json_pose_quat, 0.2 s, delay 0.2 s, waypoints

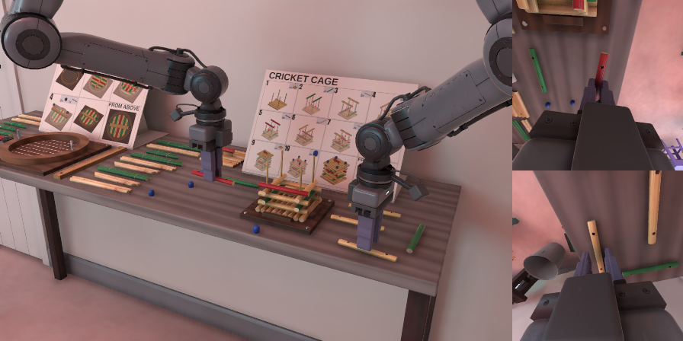R 193 -232 31, 0 0 -100, 99 -12 0, 28. L 217 143 87, 1 -1 -100, -99 12 -1, 12. Base. Camera -629 -400 501, 83 42 -38, 46 -89 1
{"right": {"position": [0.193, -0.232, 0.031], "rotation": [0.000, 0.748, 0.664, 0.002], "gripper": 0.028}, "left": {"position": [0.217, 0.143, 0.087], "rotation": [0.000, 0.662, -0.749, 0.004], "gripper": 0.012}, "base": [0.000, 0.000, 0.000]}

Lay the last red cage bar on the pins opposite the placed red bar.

{"right": {"position": [0.193, -0.233, 0.031], "rotation": [-0.003, 0.749, 0.663, 0.000]}, "left": {"position": [0.280, 0.085, 0.147], "rotation": [0.002, 0.686, -0.727, 0.001], "gripper": 0.000}}
